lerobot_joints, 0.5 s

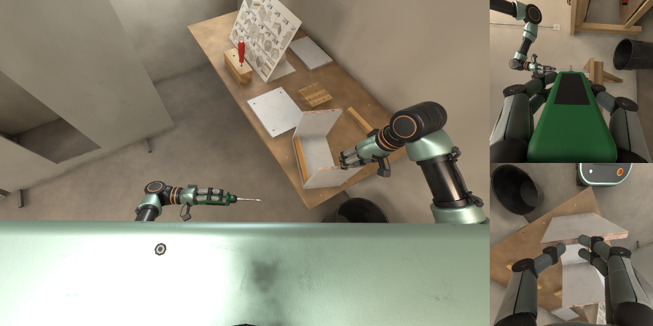R joints -4 41 123 48 -105 -69, 382 -332 210, 6 9 -99, -6 99 8, 18, tips 0 -17 145, 12 18 147, -12 18 147. L joints -9 9 70 96 -96 -119, 294 73 101, -7 -100 0, 0 0 -100, 35, tips 0 26 145, 12 -27 146, -12 -26 146. Torso joints 807. Base. Camera 110 1 786, 43 0 -90, 1 -100 0
{"right_j1.pos": -4.4, "right_j2.pos": 41.4, "right_j3.pos": 123.2, "right_j4.pos": 48.1, "right_j5.pos": -105.2, "right_j6.pos": -69.3, "right_grip.pos": 14, "right_thumb_x.pos": 0.0, "right_thumb_y.pos": -17.0, "right_thumb_z.pos": 144.8, "right_index_x.pos": 11.5, "right_index_y.pos": 18.1, "right_index_z.pos": 146.9, "right_middle_x.pos": -11.5, "right_middle_y.pos": 18.0, "right_middle_z.pos": 146.5, "left_j1.pos": -9.3, "left_j2.pos": 8.7, "left_j3.pos": 70.5, "left_j4.pos": 96.2, "left_j5.pos": -96.2, "left_j6.pos": -118.8, "left_grip.pos": 28, "left_thumb_x.pos": 0.0, "left_thumb_y.pos": 25.7, "left_thumb_z.pos": 144.5, "left_index_x.pos": 11.5, "left_index_y.pos": -26.6, "left_index_z.pos": 145.8, "left_middle_x.pos": -11.5, "left_middle_y.pos": -25.9, "left_middle_z.pos": 145.8, "t1.pos": 806.5, "forward.pos": 0.0, "left.pos": 0.0, "turn_left.pos": 0.0}

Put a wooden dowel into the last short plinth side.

{"right_j1.pos": -4.3, "right_j2.pos": 43.0, "right_j3.pos": 123.3, "right_j4.pos": 51.2, "right_j5.pos": -104.6, "right_j6.pos": -67.9, "right_grip.pos": 19, "right_thumb_x.pos": 0.0, "right_thumb_y.pos": -23.1, "right_thumb_z.pos": 147.8, "right_index_x.pos": 11.5, "right_index_y.pos": 18.2, "right_index_z.pos": 146.9, "right_middle_x.pos": -11.5, "right_middle_y.pos": 17.5, "right_middle_z.pos": 146.4, "left_j1.pos": -9.6, "left_j2.pos": 8.8, "left_j3.pos": 71.2, "left_j4.pos": 96.2, "left_j5.pos": -96.0, "left_j6.pos": -118.4, "left_grip.pos": 16, "left_thumb_x.pos": 0.0, "left_thumb_y.pos": -16.2, "left_thumb_z.pos": 119.7, "left_index_x.pos": 11.5, "left_index_y.pos": 6.1, "left_index_z.pos": 132.4, "left_middle_x.pos": -11.5, "left_middle_y.pos": 8.3, "left_middle_z.pos": 130.6, "t1.pos": 805.7, "forward.pos": -0.1, "left.pos": 0.1, "turn_left.pos": 0.0}
